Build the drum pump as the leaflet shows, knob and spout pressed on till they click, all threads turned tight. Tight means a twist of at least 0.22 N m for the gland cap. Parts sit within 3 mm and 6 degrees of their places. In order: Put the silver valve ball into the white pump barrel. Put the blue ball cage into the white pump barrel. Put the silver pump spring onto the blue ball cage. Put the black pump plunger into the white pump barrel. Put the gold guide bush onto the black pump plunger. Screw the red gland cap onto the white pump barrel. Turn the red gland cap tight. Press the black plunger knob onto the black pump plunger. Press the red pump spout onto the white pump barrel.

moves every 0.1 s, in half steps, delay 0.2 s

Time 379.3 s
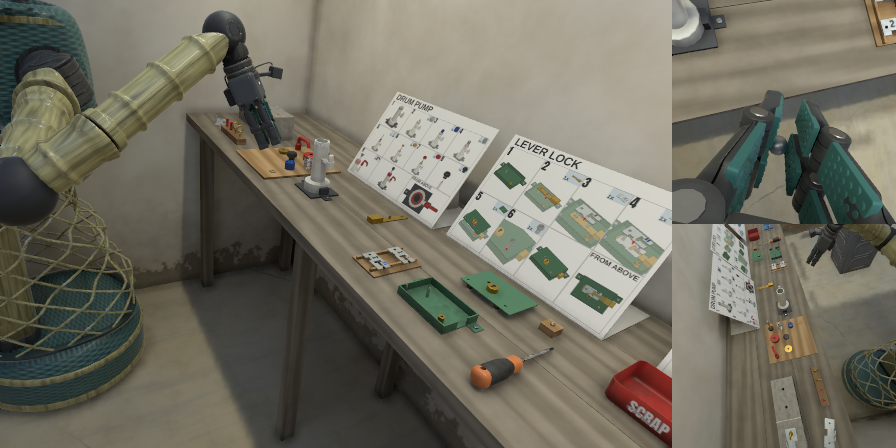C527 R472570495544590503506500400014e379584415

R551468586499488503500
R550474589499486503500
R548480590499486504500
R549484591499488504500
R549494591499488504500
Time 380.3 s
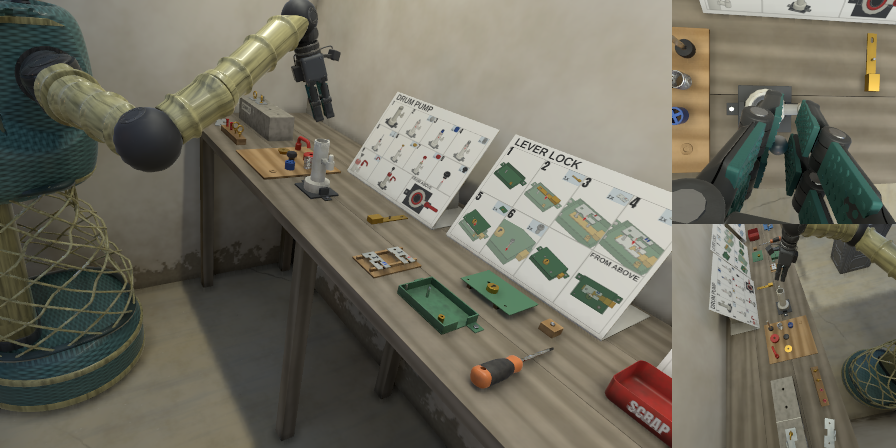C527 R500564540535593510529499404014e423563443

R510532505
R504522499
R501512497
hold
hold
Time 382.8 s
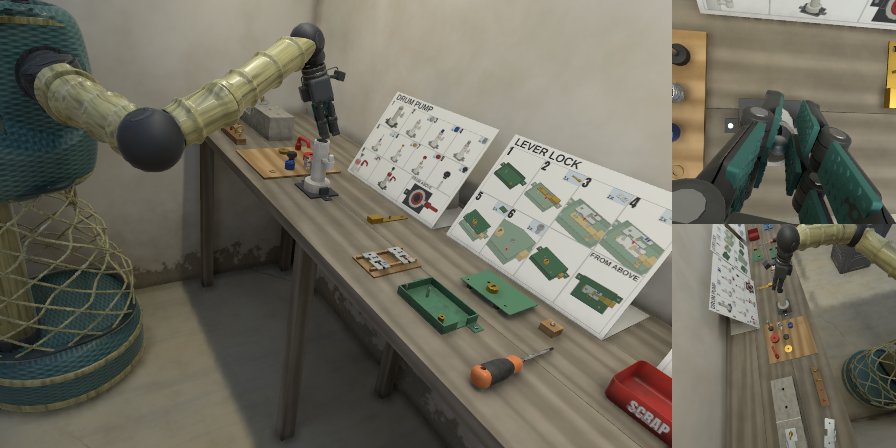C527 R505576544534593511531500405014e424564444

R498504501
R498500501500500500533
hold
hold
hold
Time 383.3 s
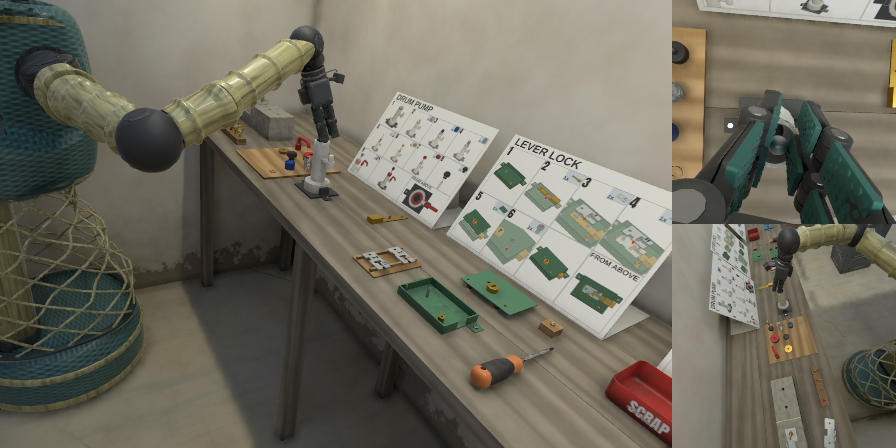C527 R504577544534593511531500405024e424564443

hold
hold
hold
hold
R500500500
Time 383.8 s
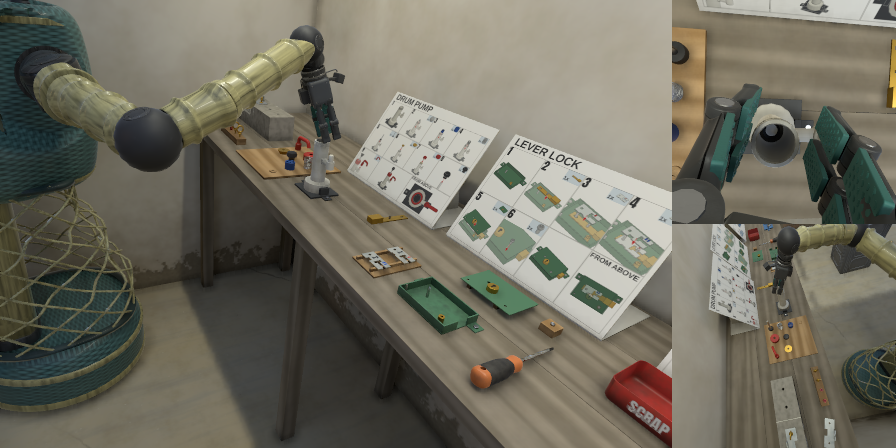C527 R504577544534593511531500405047e424564443

R500500500
hold
hold
R496484506
R491472511
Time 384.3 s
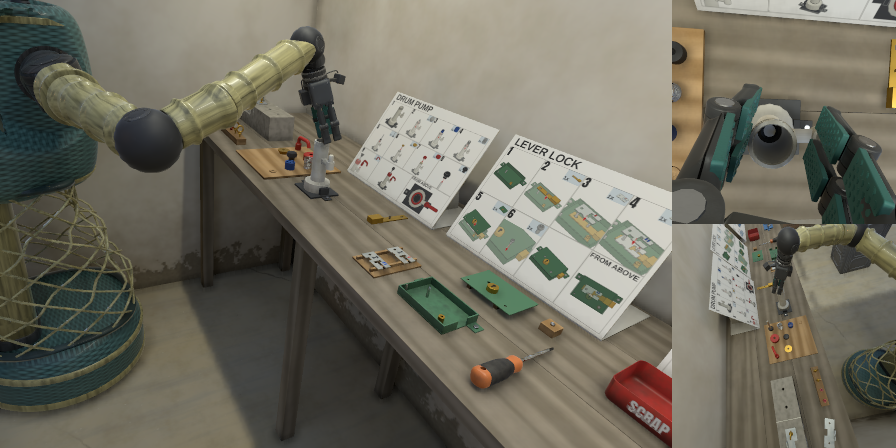C527 R505577544534593511531500405047e423564443

R481472525500498500500
R469480540499496498500
R458498558501496497500
R448518572501496497500
R444538575501494496500
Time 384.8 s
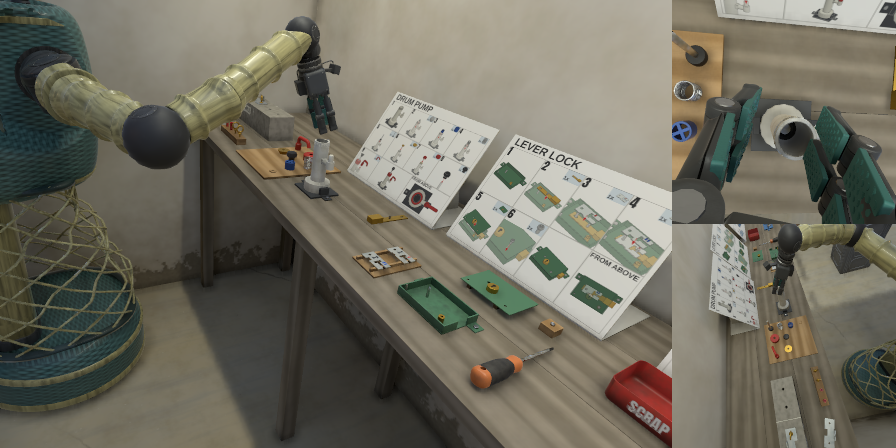C527 R500572550535593512532500405047e426562446

R446552572501494496500
R450564565503494497500
R458574558504494499500
R468576544502494499500
R475572533501494497500
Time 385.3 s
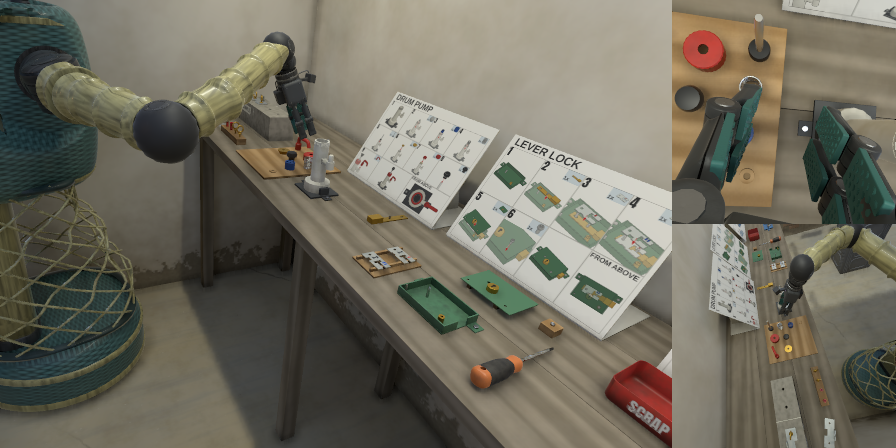C527 R485586570538592514537499407047e429561450

R482562521
R487548513502498499500
R496534506
R499522503
R498510501
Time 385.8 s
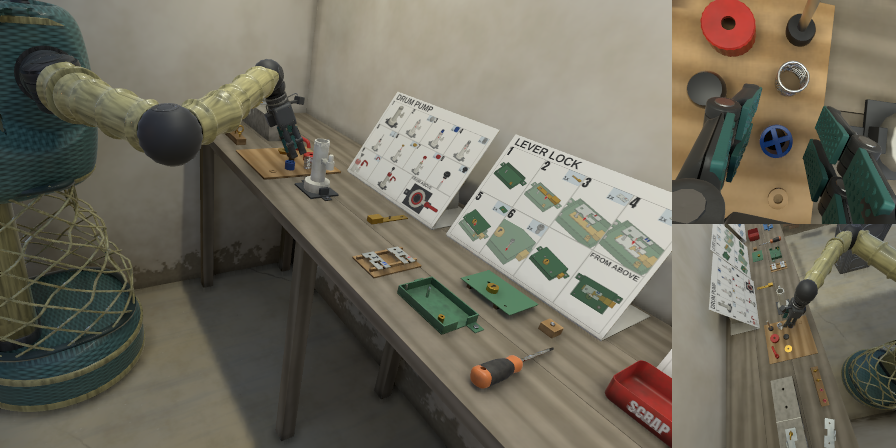C527 R480603576538591516540500408047e431563451

hold
hold
R500502500
R501506497
R501508497
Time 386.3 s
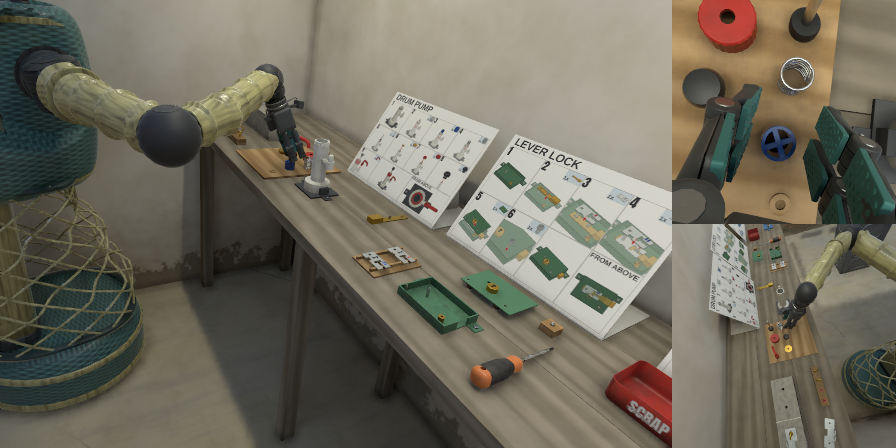C527 R480605576538591517540500408047e431563451

R500508500
R500510500
R498510501
R498510501
R500510500
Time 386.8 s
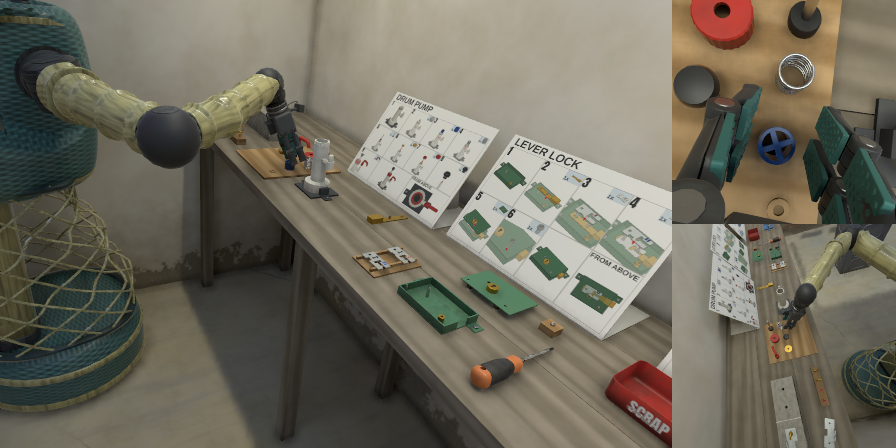C527 R481608576538591517540500408047e430564450

R500508500
hold
hold
hold
R498498501500500500478
hold
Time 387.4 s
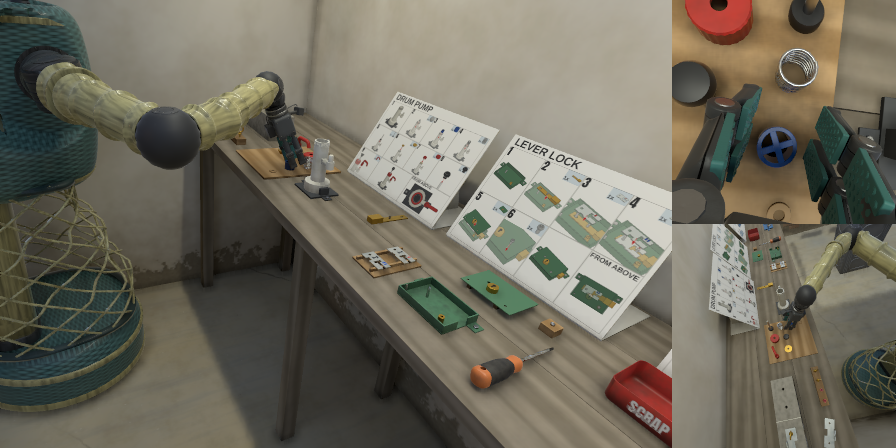C527 R481610576538591517540500408047e430564450

hold
hold
hold
R499500503500500500493
R500492500500500500504
R500476500
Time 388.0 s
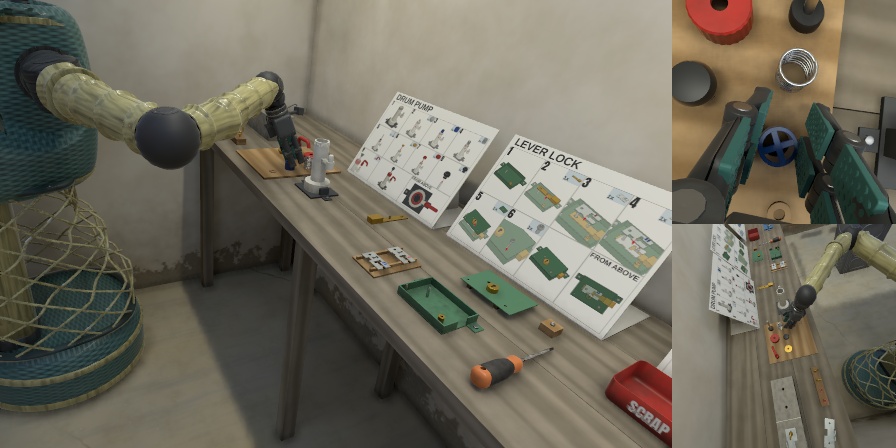C527 R481610576538591517540500408031e430564450

R503456495
R507438489500502500500
R515420481500504500500
R521412468500506500500
R530410457500506500500
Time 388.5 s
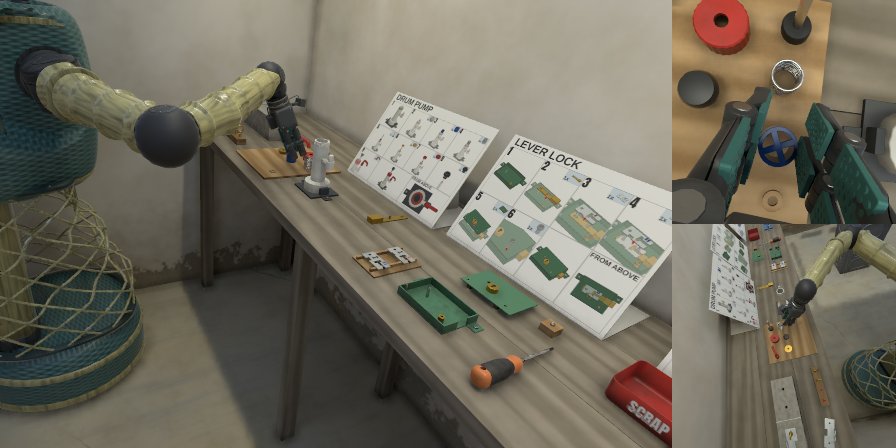C527 R482601575538591517540500408031e430563450

R538414448500506500500
R542422442497506499500
R547430436497506499500
R547444436
R545458437500504500500
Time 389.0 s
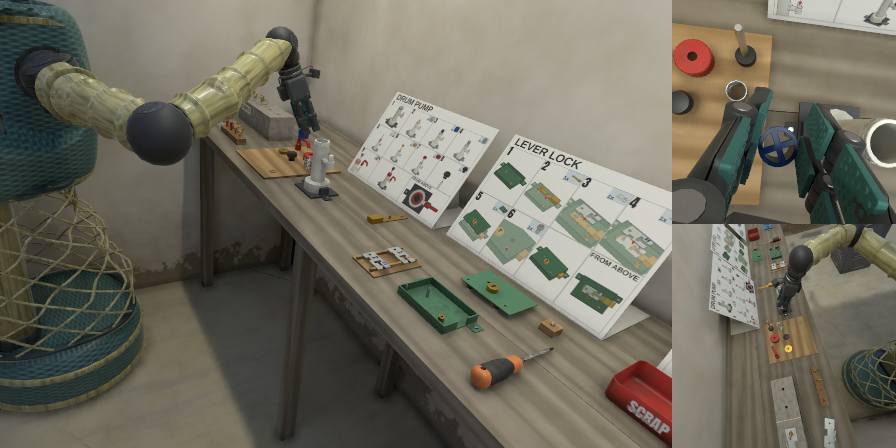C527 R492575560539591515534500406031e426562446

R541478445499506498500
R533500458
R520514472
R508516487
R501512497
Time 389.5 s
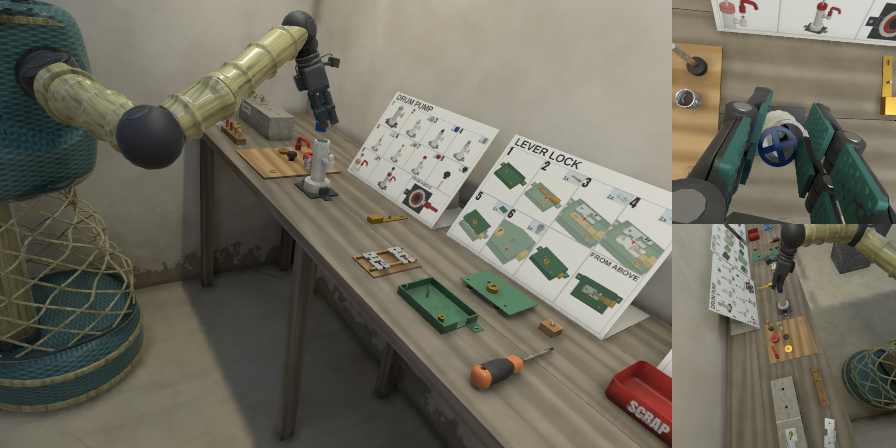C527 R503569546540591514531500405031e424563443

hold
hold
hold
hold
R497498503
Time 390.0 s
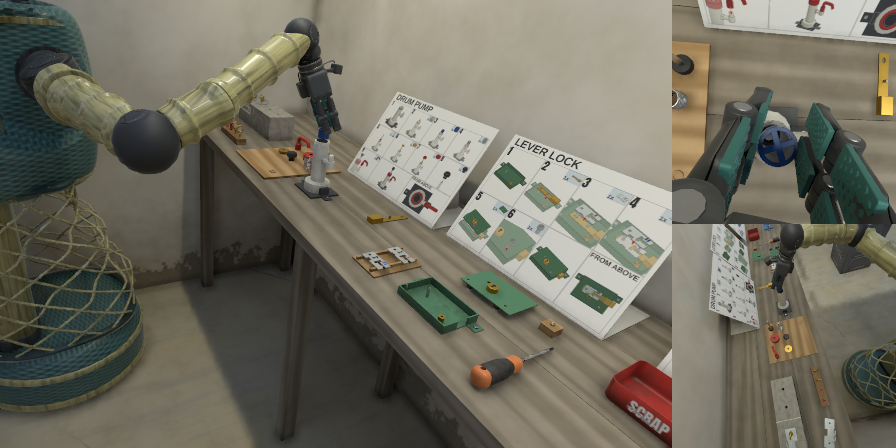C527 R504572544540591513531500405031e423564442

R496498506
hold
hold
hold
hold
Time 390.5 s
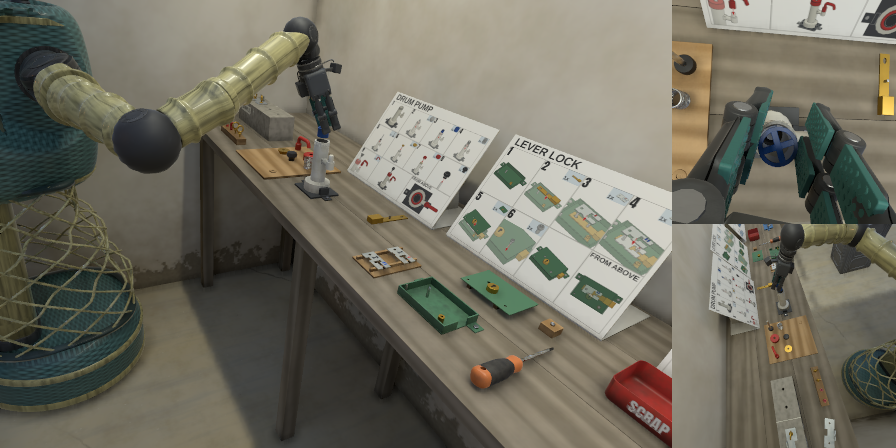C527 R504571545540591513531500405031e423564443

hold
R501504497
R501508496
R499508498
R498508501
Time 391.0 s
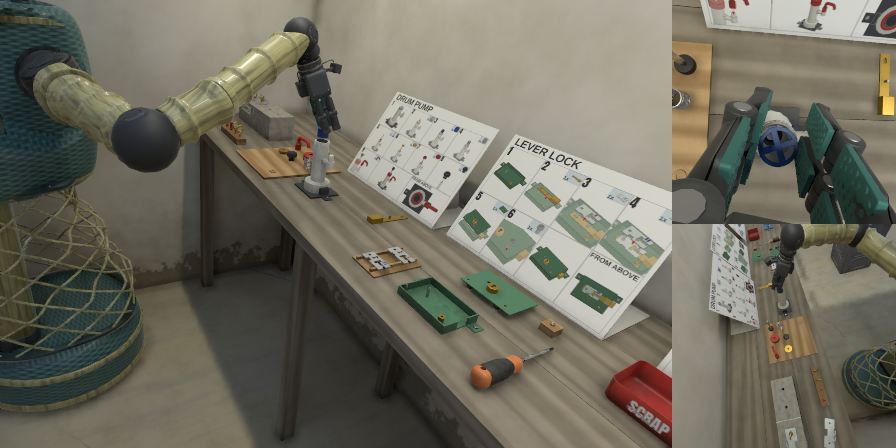C527 R504572544540591513531500405031e423564442

R499508503
R499508503
R496508501
R498510501
hold
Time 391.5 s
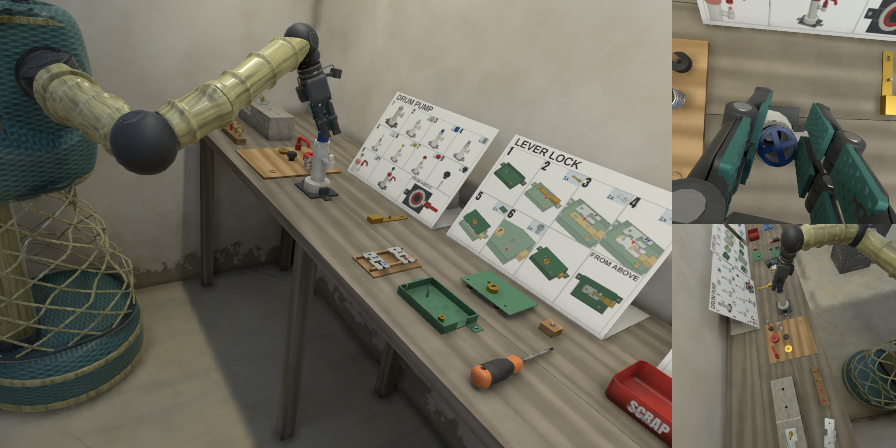C527 R504574544540591513531500405031e422565442

R500500500500500500516
hold
hold
hold
hold
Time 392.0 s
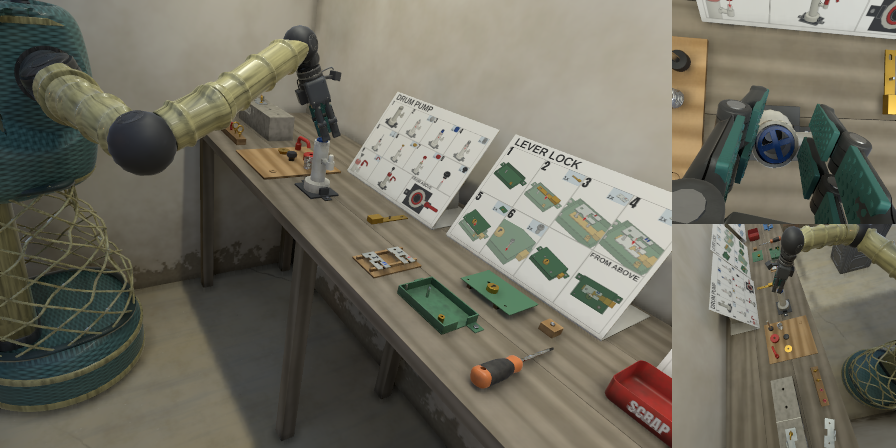C527 R504576544540591513531500405046e421565441

hold
hold
hold
R497484505
R495472512
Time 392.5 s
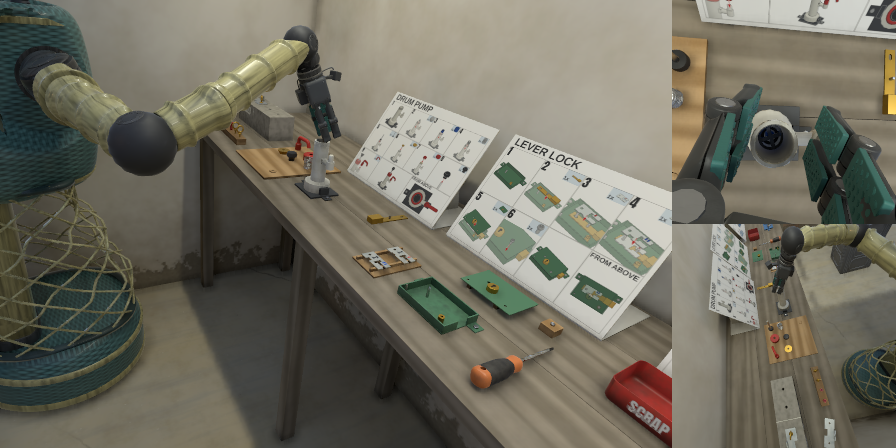C527 R504576544540591513531500405047e422565441

R490470528500498500500
R488478546
R482496567500496500500
R479516583499494498500
R477536590499494498500
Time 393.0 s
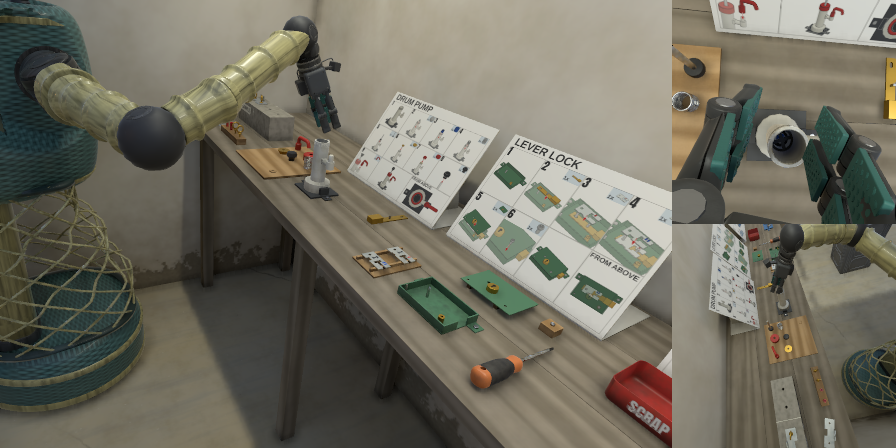C527 R503570549540591514532500405047e425562445

R476550588500494500500
R479562578502494499500
R482570569501494497500
R488574552501494497500
R492570540502494499500
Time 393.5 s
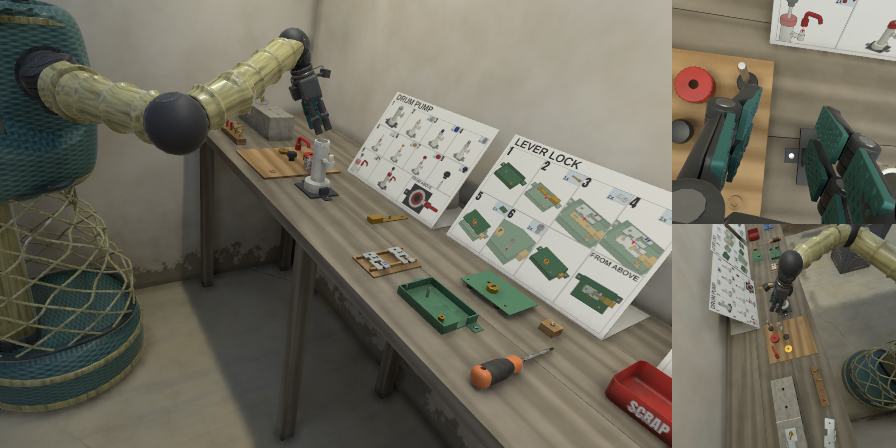C527 R497581573540590515537500407047e433558455

R492558528
R492548515
R496534506
R500522500
R500510500
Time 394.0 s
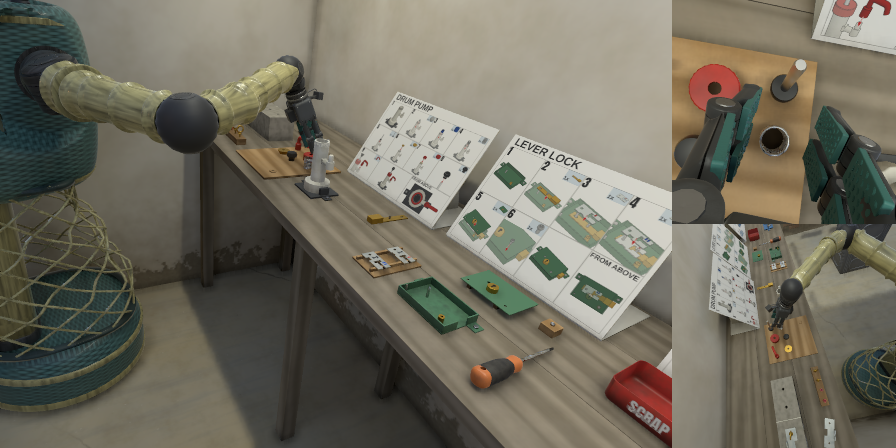C527 R495599583540590517540500408047e436559459

hold
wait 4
R500500500
hold
R500500500
hold
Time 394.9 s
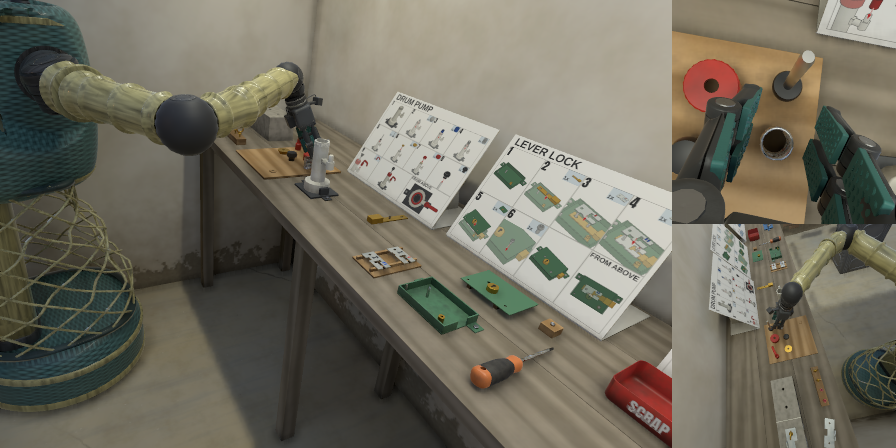C527 R495602583540590518540500409047e436559458

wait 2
R498504501
R498508501
R500508500
R500508500
R498508501
R498508501
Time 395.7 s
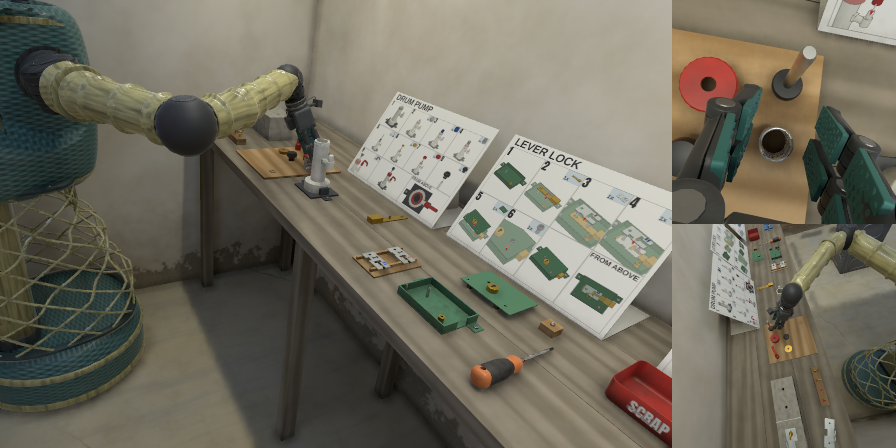C527 R495604582540590518540500409047e436560458

R498510501
R498510501
R498508501
R498508501
hold
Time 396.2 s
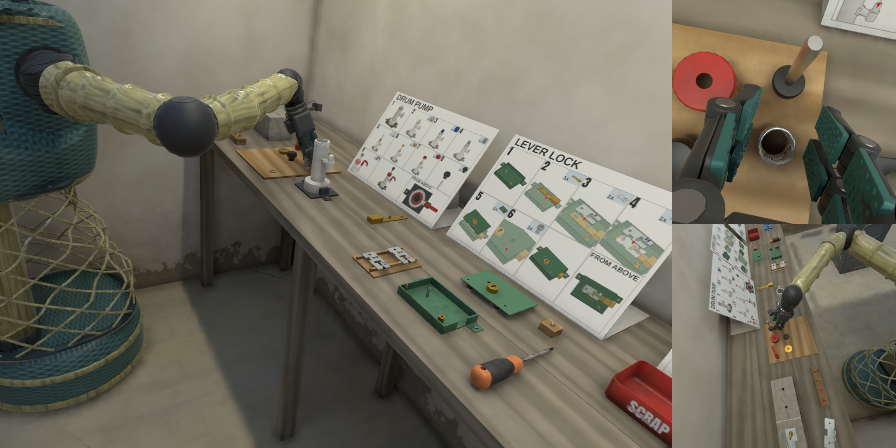C527 R495607582540590518540500409047e436560458

hold
hold
R500500500499498498477
hold
R498500501500500500500
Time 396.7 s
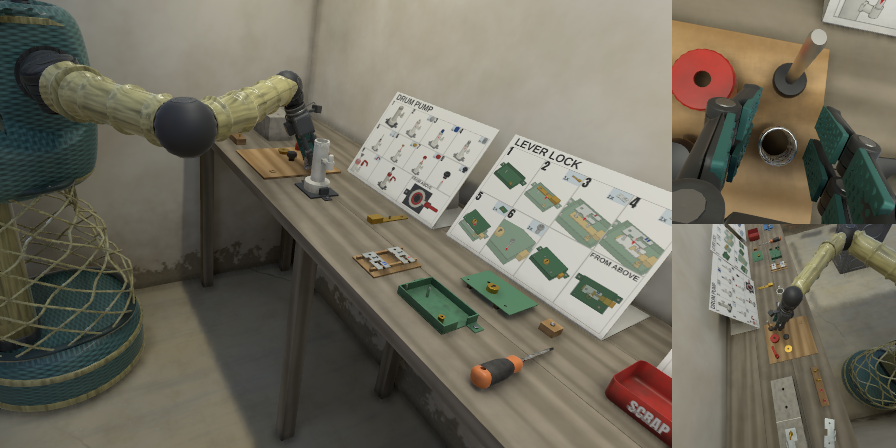C527 R495608582540590518541500409047e436560458

hold
R499498503
R499498503500500500494
R500490500
R499476498
R500456494500502500500
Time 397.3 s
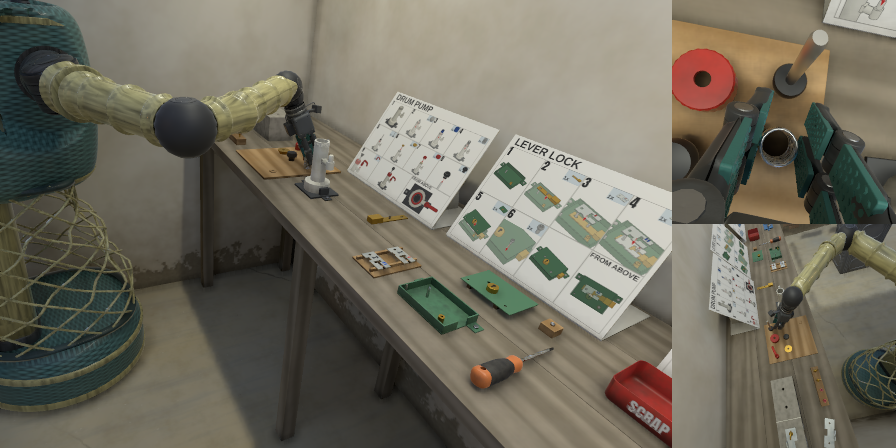C527 R495608582540590518541500409029e436560458

R501436489
R503422478498504501500
R509412461498506501500e491502486
R512410448500506500500e485506480
R515416436500506500500e479498475
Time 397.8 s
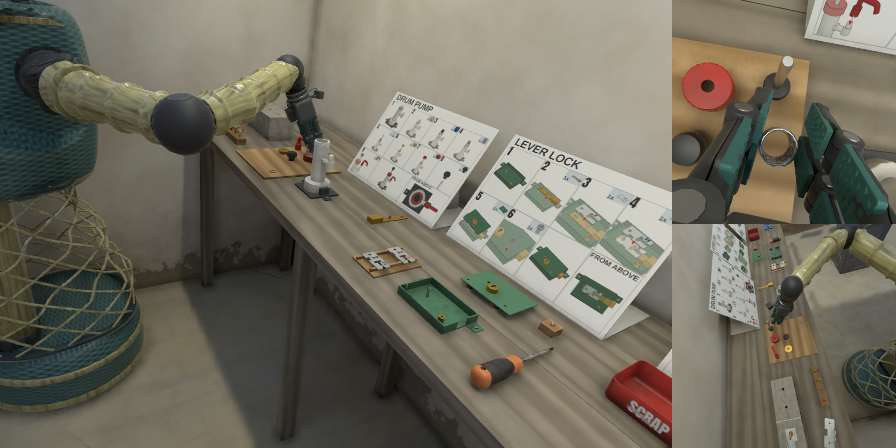C527 R495594579540590517539500408029e435558457

R517420429500506500500e479500473
R517428423498506501500
R519444422498506501500
R520460424500506500500
R514478434
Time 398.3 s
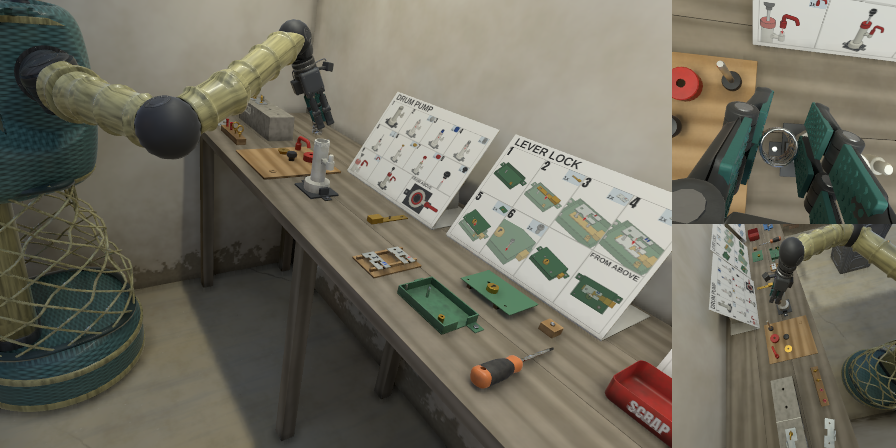C527 R500570559541590515534500406029e428560448

R512498446
R508512466497502499500
R504518486
R499512498
R496504501500500500500
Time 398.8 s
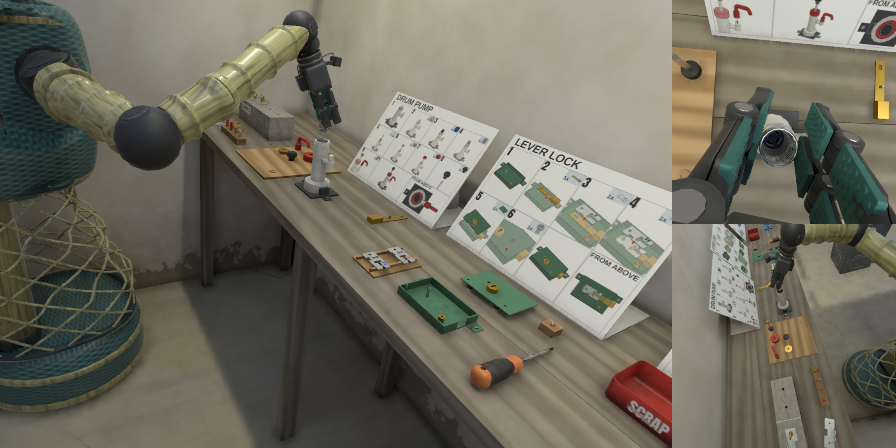C527 R504568545541590514532500405029e423563443

hold
hold
hold
hold
hold
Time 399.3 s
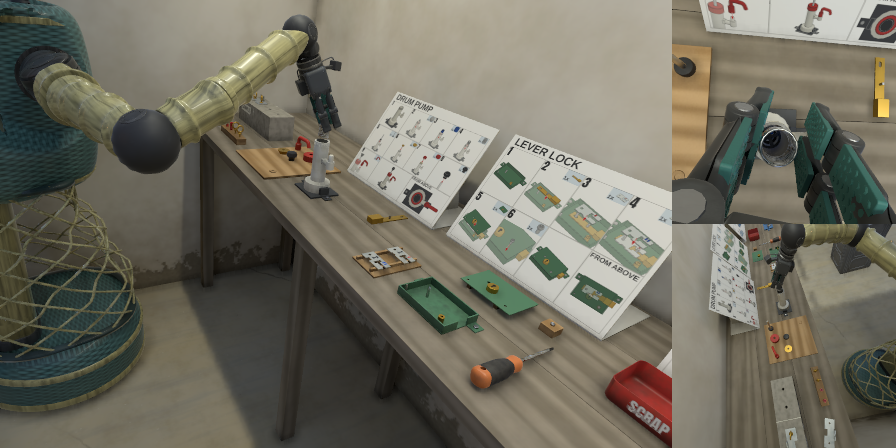C527 R504570544542590514532500405029e423564442

R497498503
hold
hold
hold
hold
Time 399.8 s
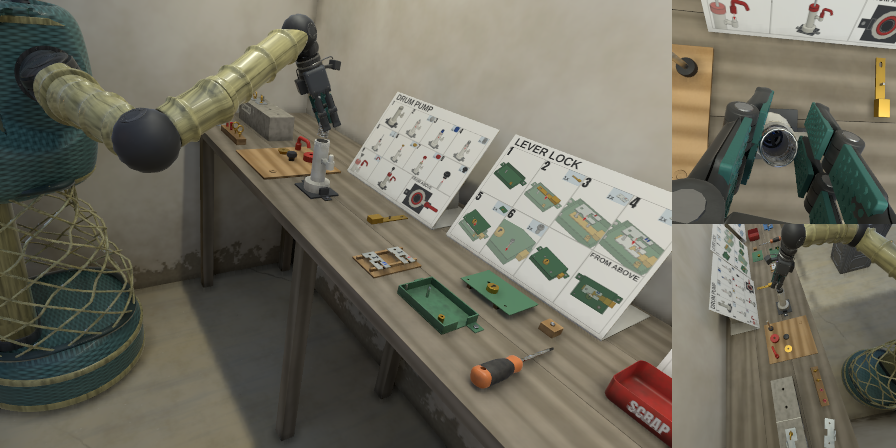C527 R504569545542590513532500405029e423564442

R501504497
R501508497
R499508498
R498506501
R496506501
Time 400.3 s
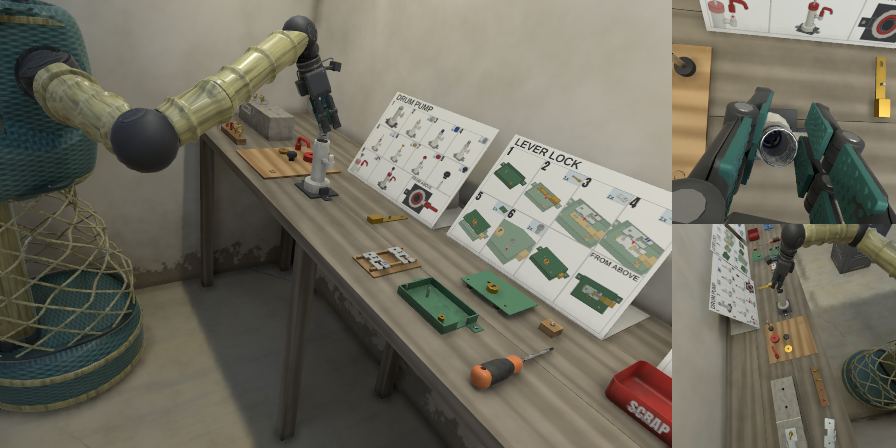C527 R504570544541590514532500405029e422564442

R496508501
R497508503
R499506503
R499508503
R498508501
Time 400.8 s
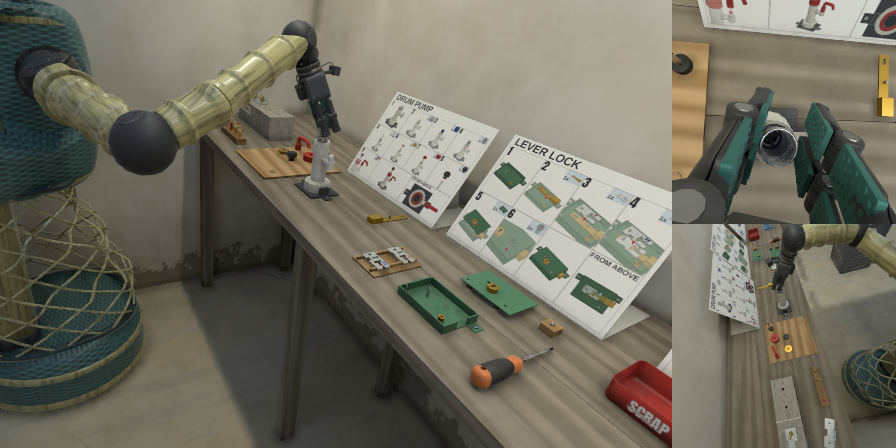C527 R504573544542590514532500405029e422565441

R498506501
R498506501
R498504501
R498502501500500500517
hold
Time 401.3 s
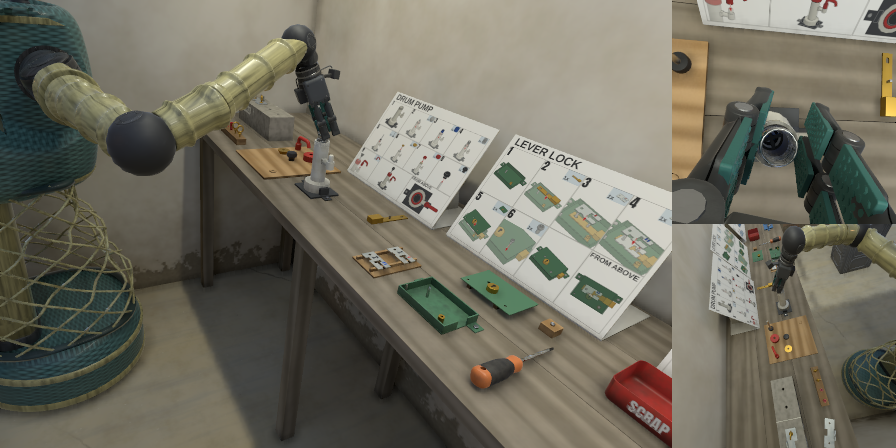C527 R504575544542590513532500405029e421565441

hold
hold
hold
hold
R499488511
R501480523
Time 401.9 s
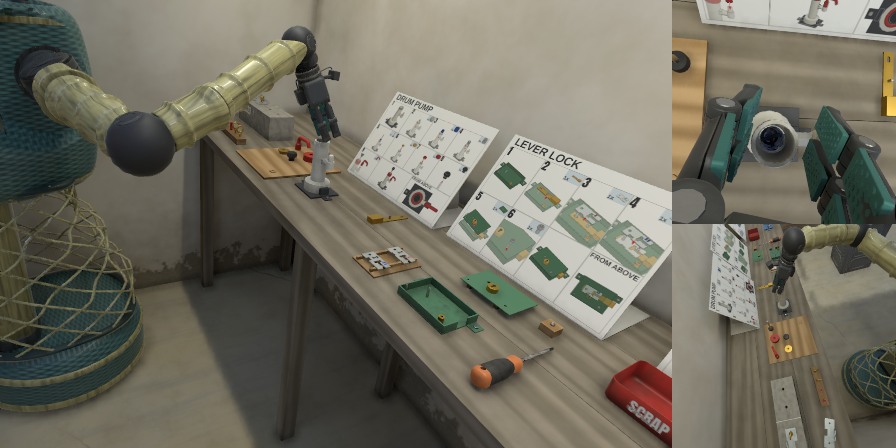C527 R504576544541590514532500405047e421566441

R502482546500498500500
R503492568499496498500
R505504587499494498500
R507514599501492497483
R507520601501492497500
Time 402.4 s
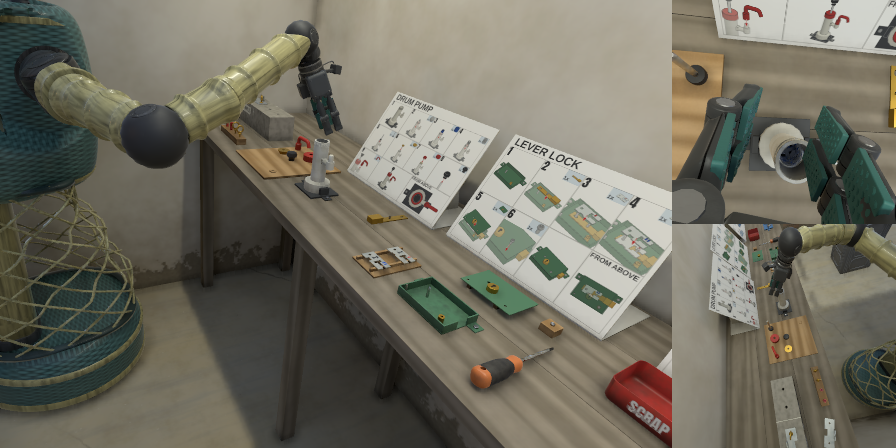C527 R505573553542590514533500406047e427561447

R506526597501492497500
R505530587501494497500
R505532574502494499500
R507532554502494499500
R506530538e517508526
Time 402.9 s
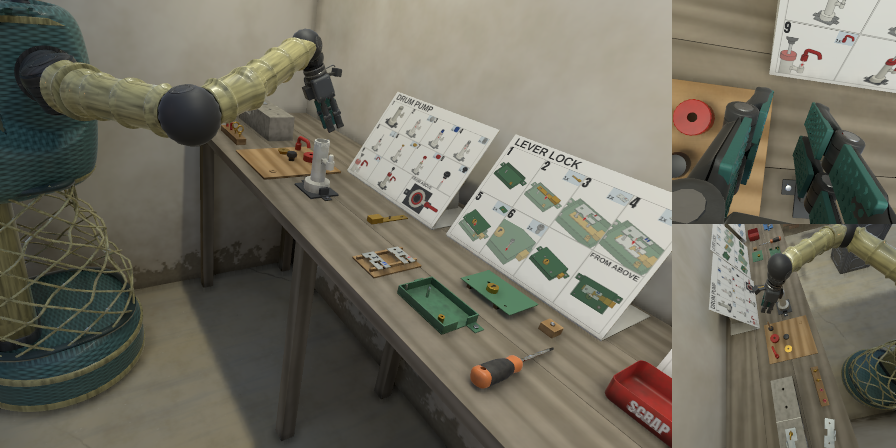C527 R507579579542589517539499408030e438554461

R502522525e508506512
R498516513e504504505
R497504505e499500498
Re499502498
R500500500
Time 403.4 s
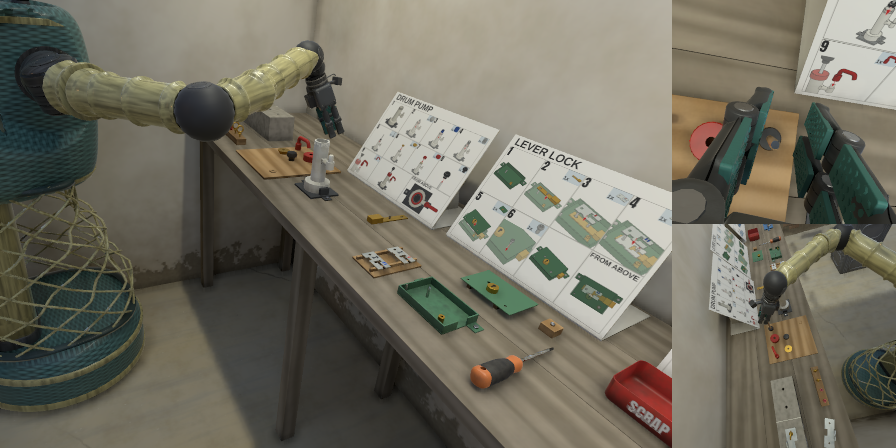C527 R508586589541589519541500409030e442554468

hold
hold
hold
R497498499
hold
hold
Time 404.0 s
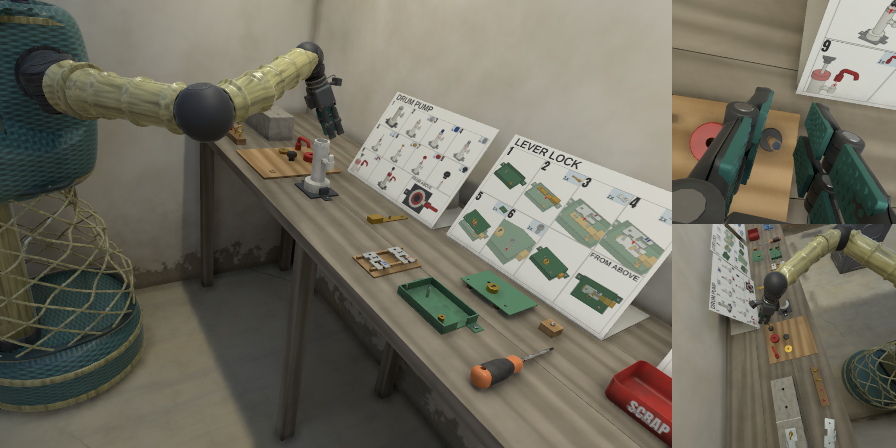C527 R508587589541589519542500409030e442555468

hold
R500502500
R500506500
R498508501
R499508503
R499510503
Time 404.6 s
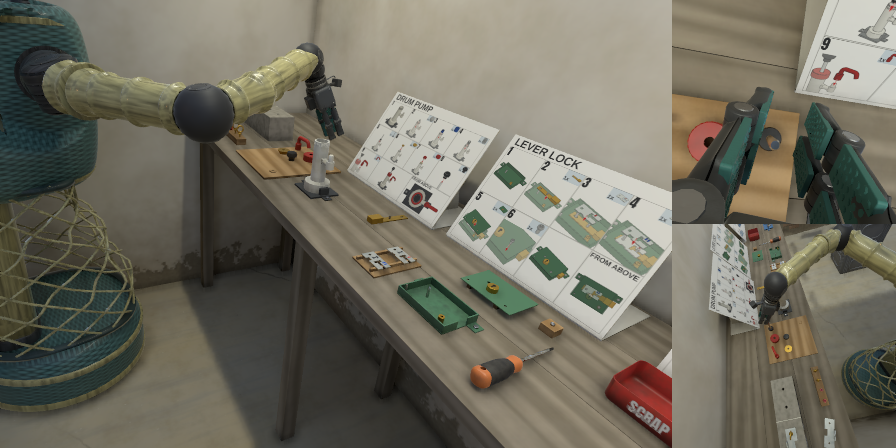C527 R508588589541589519542500409030e442555468

R498510501
R500508500
R500508500
R498510501
R498510501
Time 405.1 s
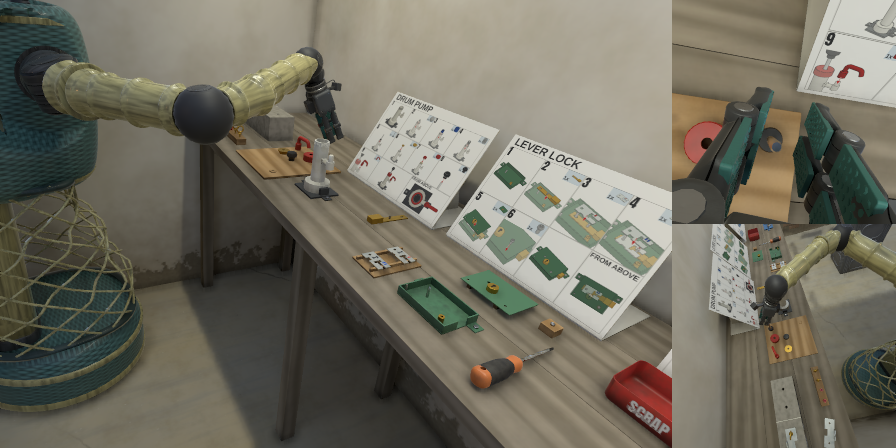C527 R508591589541589519542500409030e442556467

R498510501
R498510501
R498510501
R498510501
R498506501
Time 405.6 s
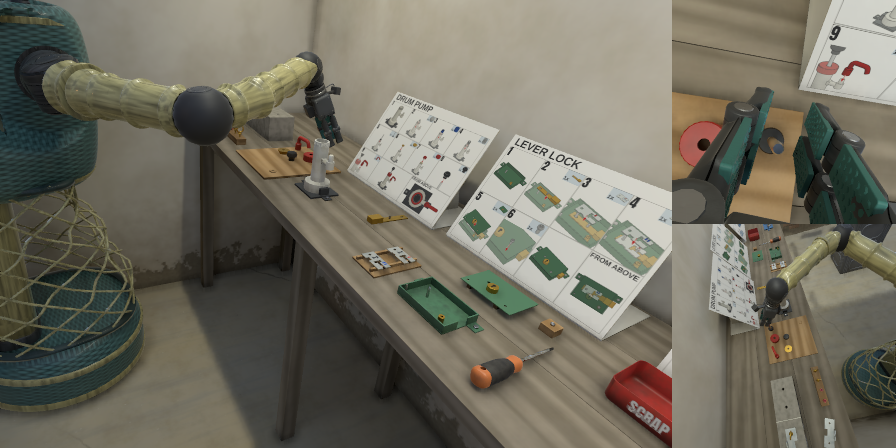C527 R508594589541589519542500409030e442556467

hold
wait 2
R499500503
hold
hold
R498498501500500500470
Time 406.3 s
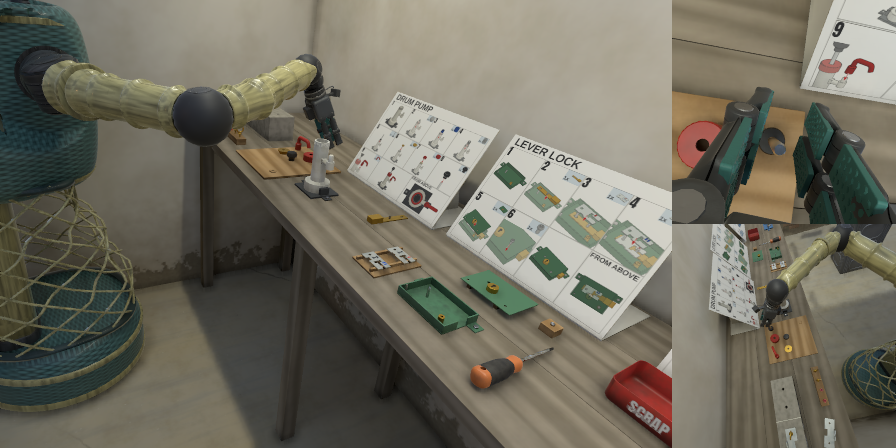C527 R508595589541589519542500409030e442556467

hold
hold
hold
R498496501
R497484499
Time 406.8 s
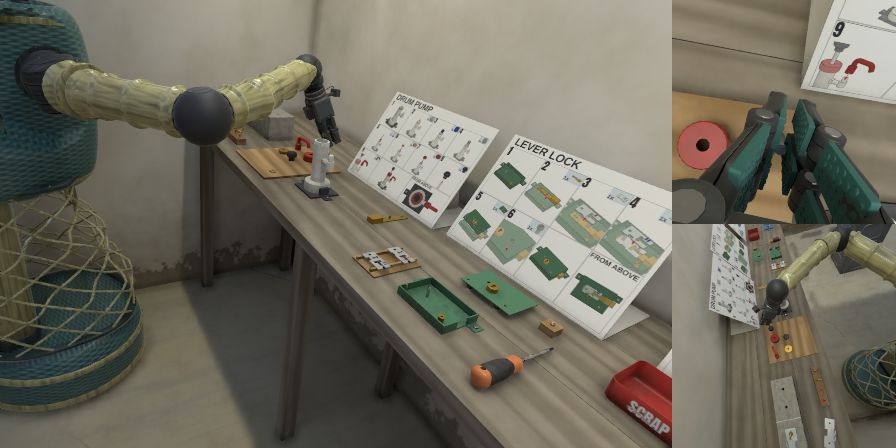C527 R508595589541589519542500409009e442556467

R498468494
R496448482500502500500
R496430468500504500500
R495422451500504500500
R493418439500506500500
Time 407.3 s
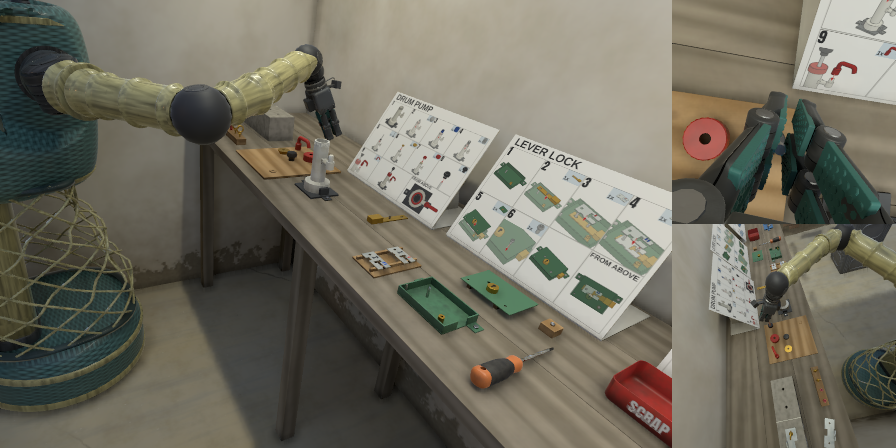C527 R508586586542589519541500409009e441555466

R492418429500508500500
R492424423498506501500
R490430419498506501500
R490434417498506501500
R492446418498506501500
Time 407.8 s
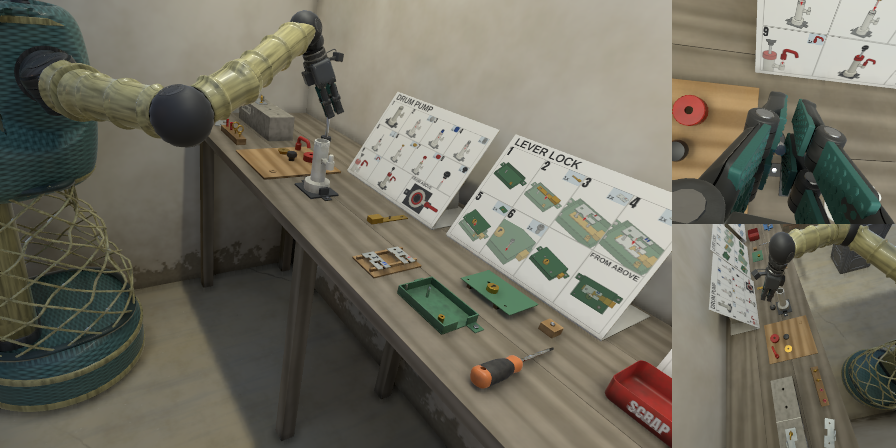C527 R506563565543589517535500406009e433555455

R492460425500506500500
R494480437
R494498449498502501500
R497510472
R499514490
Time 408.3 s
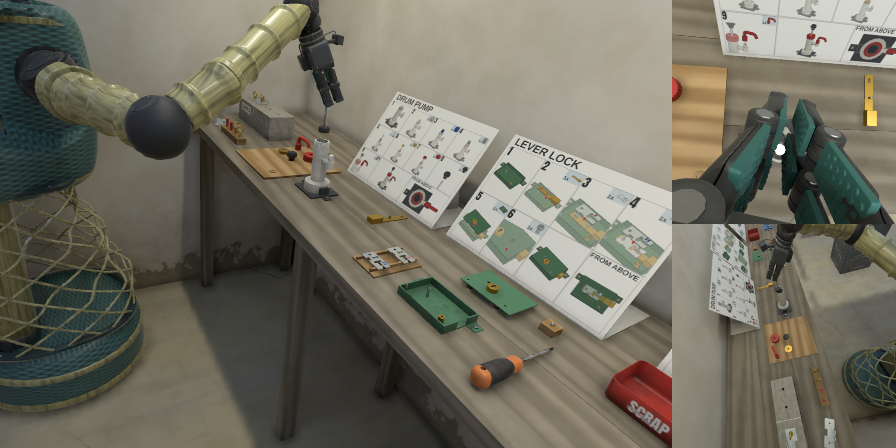C527 R504555547543589515532501405009e427559447

R498508501
R497502503
hold
hold
hold
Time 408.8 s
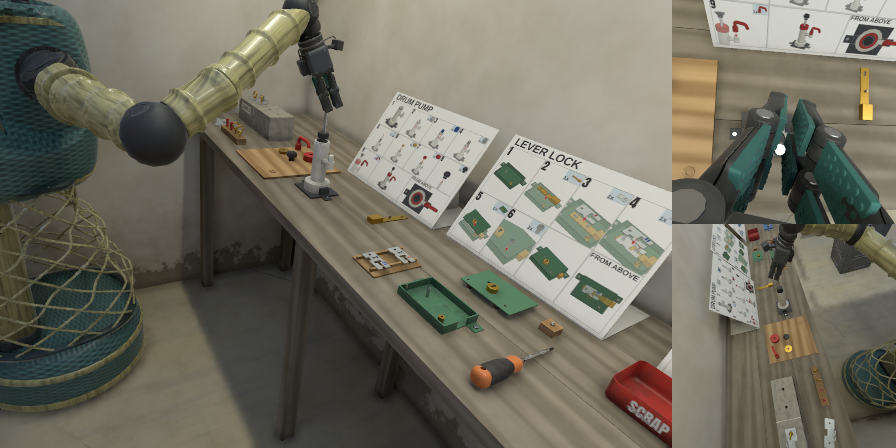C527 R504557544543589514532500405009e425561445

hold
R497498503
hold
hold
hold
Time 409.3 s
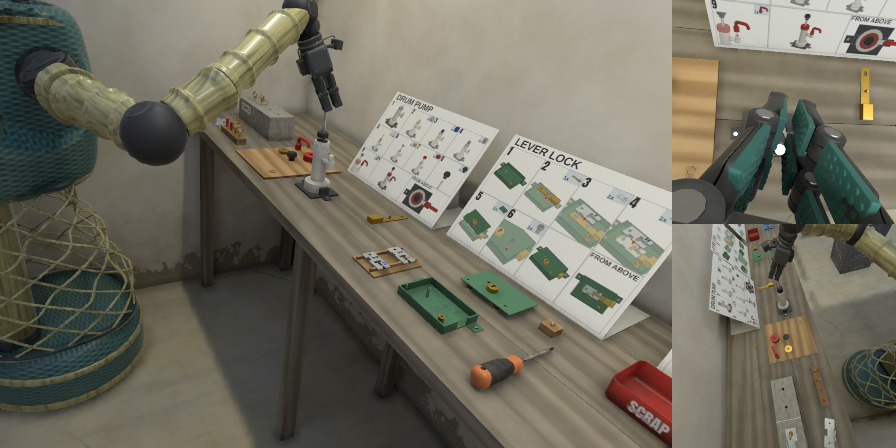C527 R504557544543589514532500405009e425561445

hold
R500502500
R501506497
R501508497
R498508501
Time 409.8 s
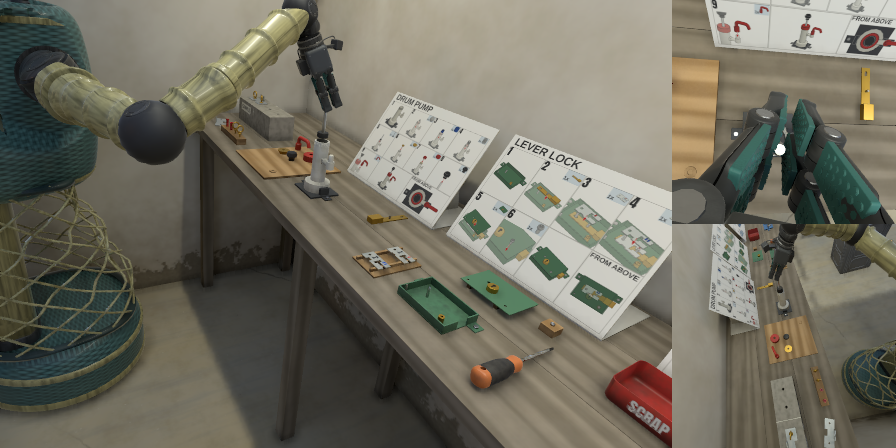C527 R504557545543589514532500405009e425561445

R497508503
R499508503
R498510501
R496510501
R499510503
